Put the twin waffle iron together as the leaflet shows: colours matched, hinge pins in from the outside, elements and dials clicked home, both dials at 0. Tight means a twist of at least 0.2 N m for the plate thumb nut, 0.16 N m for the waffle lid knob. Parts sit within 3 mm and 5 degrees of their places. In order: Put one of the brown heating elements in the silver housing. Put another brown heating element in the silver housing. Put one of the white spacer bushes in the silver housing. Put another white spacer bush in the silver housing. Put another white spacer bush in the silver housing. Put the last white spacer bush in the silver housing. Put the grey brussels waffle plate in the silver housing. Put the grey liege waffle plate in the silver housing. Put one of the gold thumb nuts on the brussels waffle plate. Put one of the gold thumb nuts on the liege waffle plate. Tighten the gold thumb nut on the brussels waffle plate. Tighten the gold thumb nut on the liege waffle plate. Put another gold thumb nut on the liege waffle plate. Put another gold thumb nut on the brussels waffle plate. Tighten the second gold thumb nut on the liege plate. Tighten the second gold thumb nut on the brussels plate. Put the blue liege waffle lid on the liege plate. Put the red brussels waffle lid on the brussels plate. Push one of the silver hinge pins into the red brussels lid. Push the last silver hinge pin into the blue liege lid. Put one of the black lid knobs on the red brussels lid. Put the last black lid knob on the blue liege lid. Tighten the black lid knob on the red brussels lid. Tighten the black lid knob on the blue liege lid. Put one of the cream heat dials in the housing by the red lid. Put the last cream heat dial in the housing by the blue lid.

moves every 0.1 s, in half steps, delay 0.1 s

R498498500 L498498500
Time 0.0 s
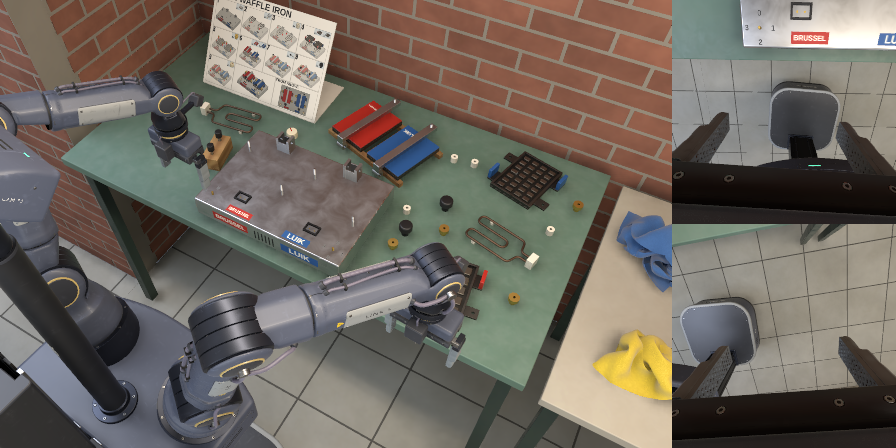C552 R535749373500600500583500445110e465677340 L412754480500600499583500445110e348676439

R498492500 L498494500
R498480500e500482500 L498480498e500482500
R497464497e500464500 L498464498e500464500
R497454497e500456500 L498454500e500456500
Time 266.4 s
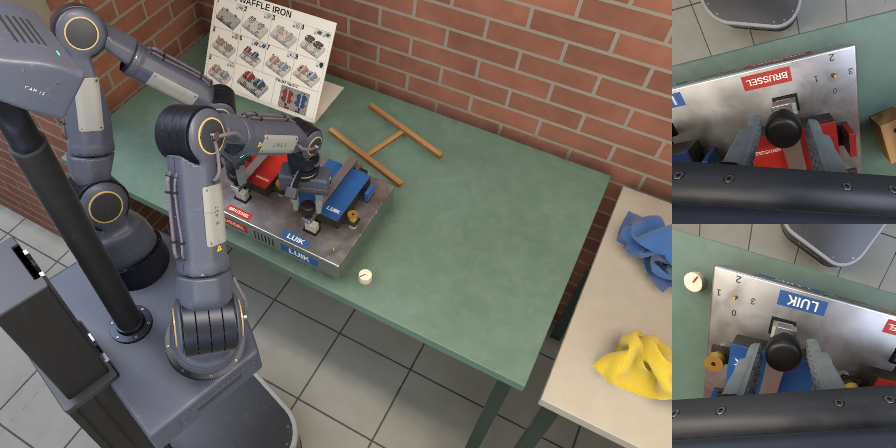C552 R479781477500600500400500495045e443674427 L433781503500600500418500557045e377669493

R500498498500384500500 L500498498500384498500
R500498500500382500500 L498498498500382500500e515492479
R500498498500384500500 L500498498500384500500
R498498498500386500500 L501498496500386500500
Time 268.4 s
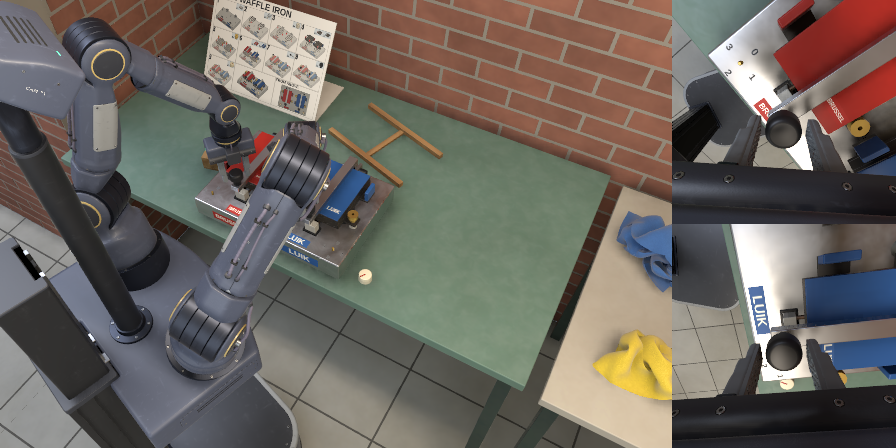C552 R480781477500600500531500595045e485679412 L434781503500600500583500555045e395664467

R498498498500384500500 L498500498500384498500
R498500498500386500500 L498500500500386500500
R498500500500382500500 L498498500500384500500
R498500500500382500500 L498498498500382498500
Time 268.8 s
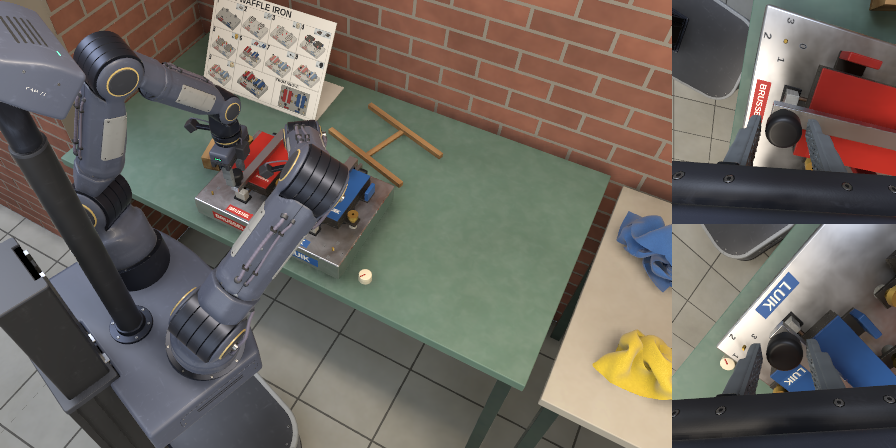C552 R480781477500600500447500585045e492684410 L434781503500600500511500599045e403666457

R498498500500386500500 L497500497500386498500
R498498498500394500460 L498500498500394500460
R498498498500432500460 L500498498500432500460
R498500500502474500460 L498498500500476500460
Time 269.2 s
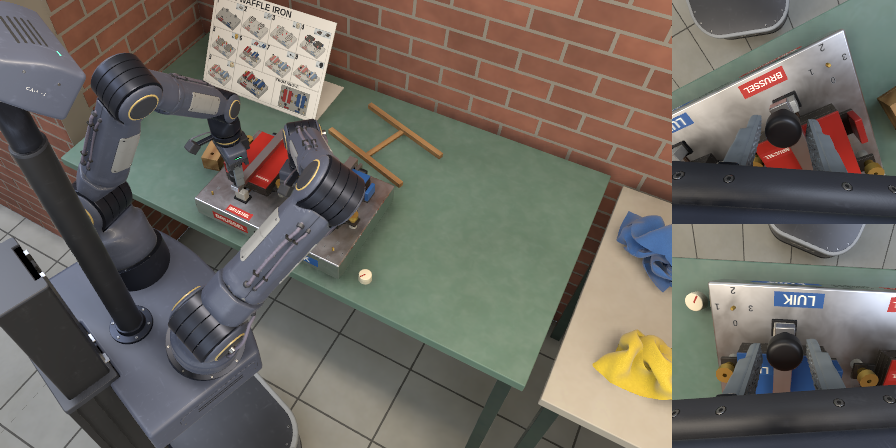C552 R480781477500600500402500521045e496688409 L434781503500600500436500577045e412670448

hold
R498500500500500500463 L496500499500500500465
hold
hold
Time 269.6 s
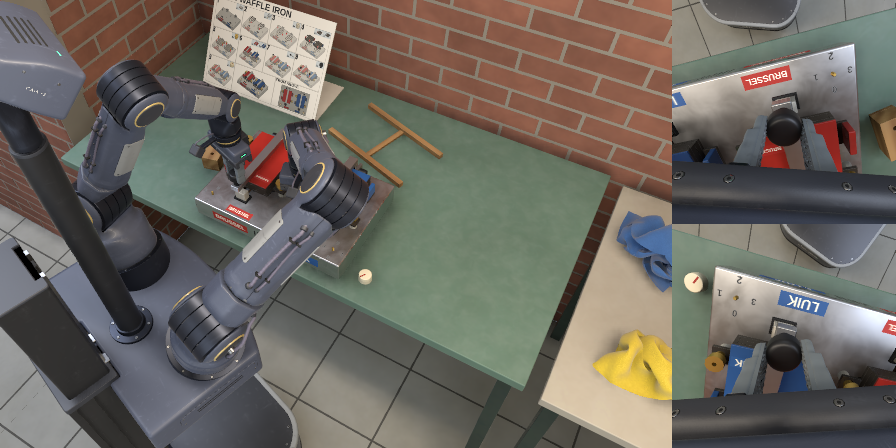C552 R480781477500600500401500517033e497688409 L434781503500600500433500574033e412670448

hold
R498498498500548500500 L498500498500546500500
R498500498500594500500 L498500498500594500500
R498500500500610500500 L498500500500612500500
R498500500500612500500 L498500500500612502500
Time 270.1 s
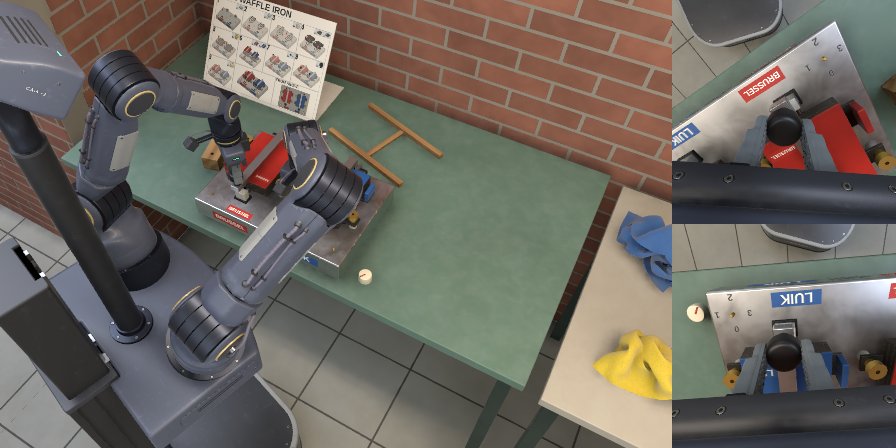C552 R480781477500600500424500565033e493685410 L434781503500600500480500598033e405667455

R498500500500612500500 L498500500502612502500
R498500500500610500500 L498500500500612500500
R498500500500612500500 L498500500500612500500
R498500500500612500500 L500500500500612500500
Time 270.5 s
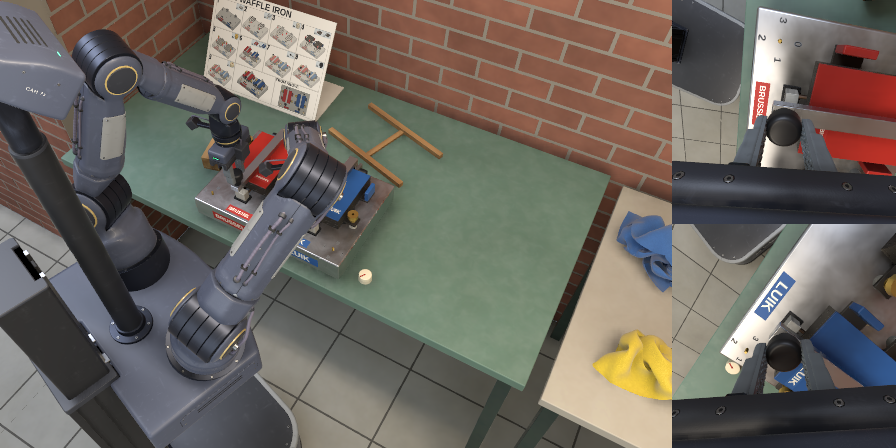C552 R480781477500600500497500600033e487680411 L434781503500600500560500580033e397664464

R500500500500612500500 L500500500500612500500
R500500498500610500500 L500500500500610500500
R500500498500614500500 L502500500500612500500
R500500498500612500500 L502500500502612500500
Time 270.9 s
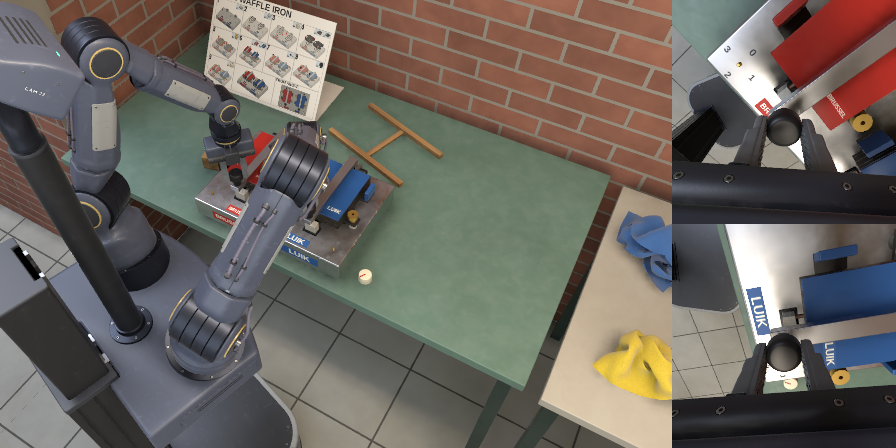C552 R480781477500600500572500569033e480677413 L434781503500600500600500509033e391664472

R500500498500610500500 L502500500502610500500
R500500498500612500500 L502502500502612500500
R500500498500610500500 L502502498502610500500
R500500498500612500500 L502502498502612502500
